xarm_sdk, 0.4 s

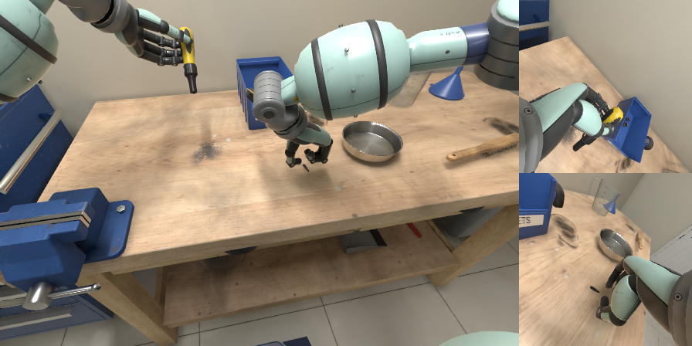R 518 -198 915, 0 0 -100, 20 -98 0, 9, tips 18 30 106, 18 64 108, 6 43 74, -10 40 66. L 690 37 1137, 29 -87 -40, -67 -48 56, 19, tips 17 -36 125, 23 -72 126, 4 -69 128, -12 -65 122. Camera 129 -16 1296, 70 -14 -70, -19 -98 0
right.set_servo_cartesian([517.9, -198.3, 915.0, -179.9, -0.1, 11.4])
right.set_gripper_position(76)
right.move_thumb(17.6, 30.2, 106.3)
right.move_index(17.6, 64.1, 107.7)
right.move_middle(6.1, 43.3, 73.9)
right.move_ring(-10.1, 40.3, 65.9)
left.set_servo_cartesian([689.6, 37.1, 1136.8, 125.2, -46.5, -8.7])
left.set_gripper_position(173)
left.move_thumb(16.5, -35.9, 125.1)
left.move_index(22.6, -71.6, 125.8)
left.move_middle(4.4, -69.2, 128.0)
left.move_ring(-12.0, -65.4, 121.8)

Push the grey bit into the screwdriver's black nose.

right.set_servo_cartesian([517.0, -197.7, 905.7, -179.8, -0.2, 11.6])
right.set_gripper_position(79)
right.move_thumb(17.6, 30.1, 106.3)
right.move_index(17.5, 64.3, 107.7)
right.move_middle(6.1, 43.2, 73.9)
right.move_ring(-10.1, 40.2, 65.3)
left.set_servo_cartesian([689.2, 36.7, 1137.8, 125.4, -46.5, -8.9])
left.set_gripper_position(41)
left.move_thumb(17.4, -63.5, 113.8)
left.move_index(21.4, -56.4, 121.8)
left.move_middle(4.5, -57.7, 124.3)
left.move_ring(-11.7, -65.3, 121.7)
